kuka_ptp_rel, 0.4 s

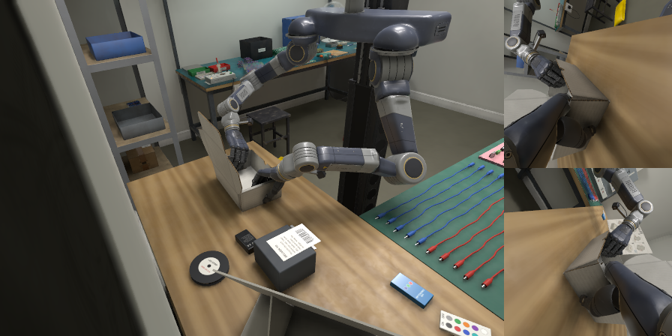R joints 60 58 -98 94 90 -48 -80, 475 -112 26, 40 12 -91, -11 99 8, 4, tips 17 39 124, 21 59 127, 4 58 124, -13 58 122, -27 61 109. L joints 57 37 -75 93 67 -69 -92, 492 119 21, 51 -7 -86, 21 98 5, 2, tips 17 -42 123, 16 -59 124, 4 -58 125, -13 -56 121, -26 -57 109. Torso joints 540. Base. Camera 879 787 637, -39 -75 -54, -86 51 -7

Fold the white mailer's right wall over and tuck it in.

R: PTP_REL {A1 4.87, A2 -3.56, A3 -3.97, A4 3.34, A5 -7.18, A6 6.63, A7 -3.31}
R: GRIP(0.0)
R: SET_thumb({thumb_x 4.1, thumb_y 14.5, thumb_z -5.8})
R: SET_index({index_x -0.6, index_y -8.2, index_z -3.3})
R: SET_middle({middle_x 0.4, middle_y -2.9, middle_z -0.7})
R: SET_ring({ring_x 0.7, ring_y -6.5, ring_z -1.3})
R: SET_little({little_x 0.0, little_y -6.0, little_z 0.0})
L: PTP_REL {A1 -0.11, A2 0.05, A3 0.05, A4 -0.13, A5 0.04, A6 0.03, A7 -0.02}
L: GRIP(0.0)
L: SET_index({index_x -0.2, index_y -1.5, index_z 1.7})
L: SET_ring({ring_x 0.4, ring_y -1.2, ring_z 0.9})
L: SET_little({little_x 0.1, little_y 1.2, little_z -0.1})
